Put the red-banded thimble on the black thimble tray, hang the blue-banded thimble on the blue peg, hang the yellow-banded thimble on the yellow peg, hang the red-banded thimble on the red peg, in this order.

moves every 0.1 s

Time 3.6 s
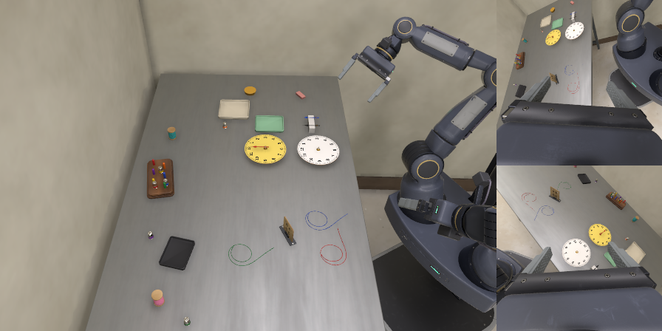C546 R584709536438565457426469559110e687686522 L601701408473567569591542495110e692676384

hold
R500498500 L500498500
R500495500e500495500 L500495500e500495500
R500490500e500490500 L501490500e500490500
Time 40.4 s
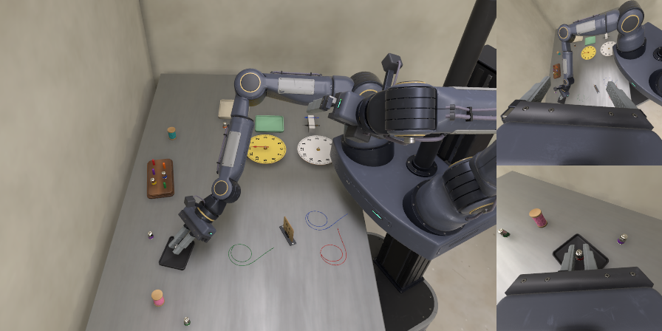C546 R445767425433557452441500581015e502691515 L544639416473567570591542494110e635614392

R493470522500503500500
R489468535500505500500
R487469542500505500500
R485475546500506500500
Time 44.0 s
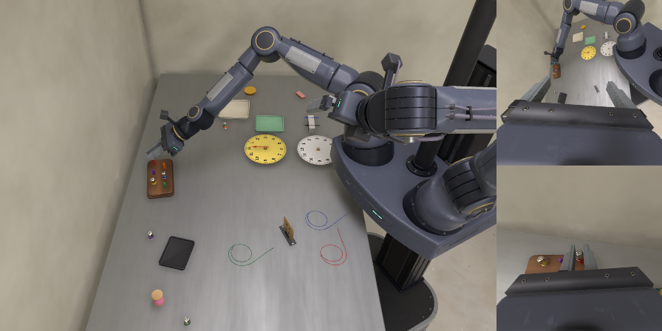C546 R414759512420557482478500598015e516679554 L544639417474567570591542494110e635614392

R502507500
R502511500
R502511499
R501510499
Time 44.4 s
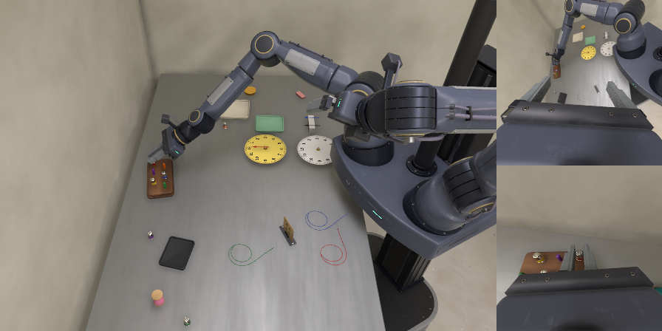C546 R415764511420557482478500598015e516684555 L544639417474567570591542494110e635614392

R501509500500500500512
R501505500e498505498
Re499502499
hold
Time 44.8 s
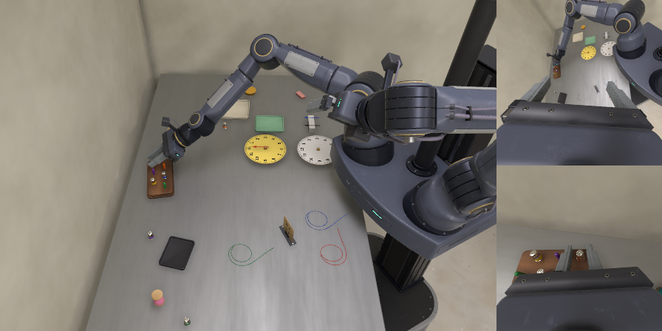C546 R414766511420558482478500598027e515686555 L544638417474567570591542494110e635614392

hold
hold
hold
R501493500
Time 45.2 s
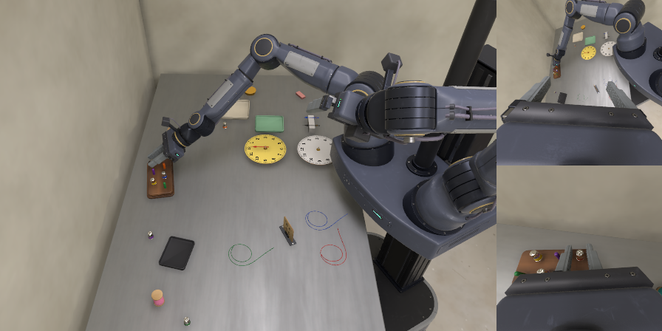C546 R415766512420558482478500598027e515686555 L544639417474567570591542494110e635614392

R502486500500500500533
R505476501
R510469502
R520463504e514461506
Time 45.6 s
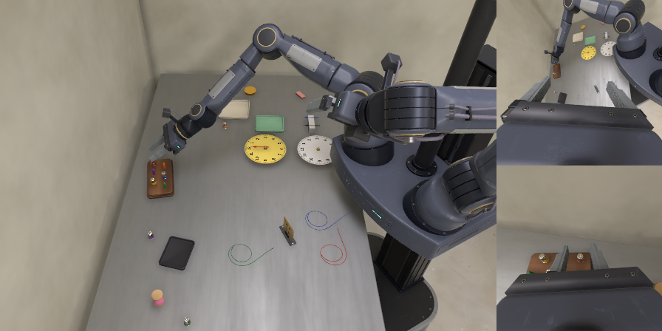C546 R417756512420558482478500598048e517678556 L543639417474567570591542494110e635614392

R528463505
R530464506
R527468504
R520476504
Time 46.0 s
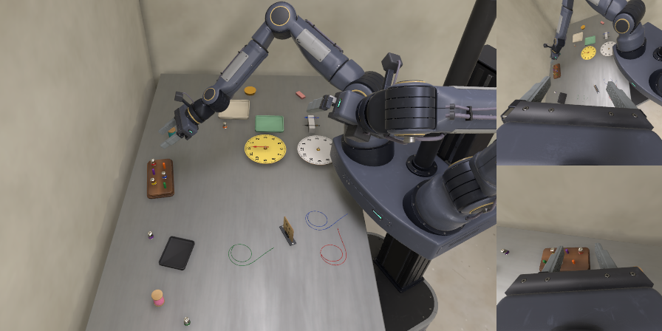C546 R429742515420558482478500598060e526662560 L544638417474567570591542494110e635614392

R513485502
hold
R503498500
hold
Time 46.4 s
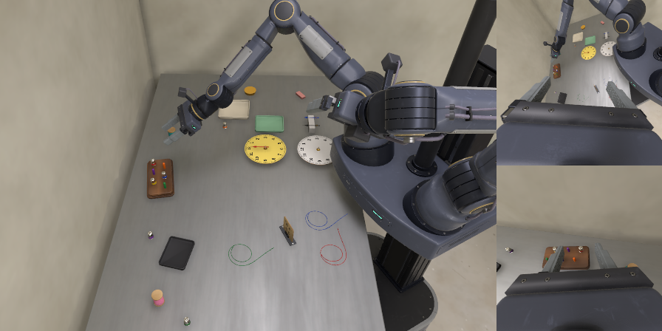C546 R431740515420558482478500598060e529658561 L543639417474567570591542494110e635614392

hold
hold
hold
hold
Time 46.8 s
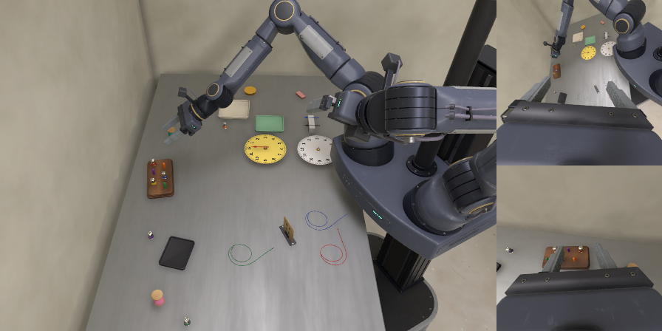C546 R431740515420558482478500598060e529658561 L544639417474567570591542494110e635614392

hold
hold
hold
hold
